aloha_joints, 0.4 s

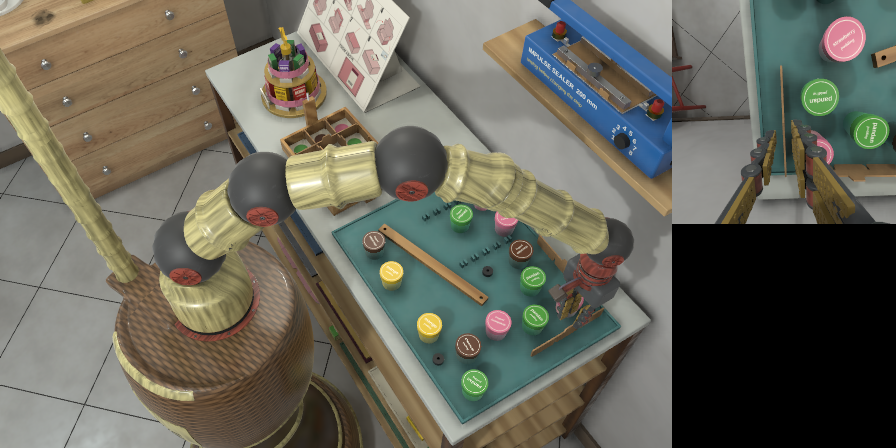R joints 54 45 23 62 0 50 -30, 466 -589 929, 0 0 -100, 40 91 0, 20. Torso joints 310. Base. Camera -272 -652 2199, 42 40 -82, 60 -80 -8
[0.936, 0.790, 0.394, 1.081, 0.004, 0.868, -0.522, 0.15, 0.310, 0.000, 0.000, 0.000]

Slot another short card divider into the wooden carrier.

[0.938, 0.854, 0.414, 1.057, 0.004, 0.806, -0.524, 0.15, 0.310, 0.000, 0.000, 0.000]
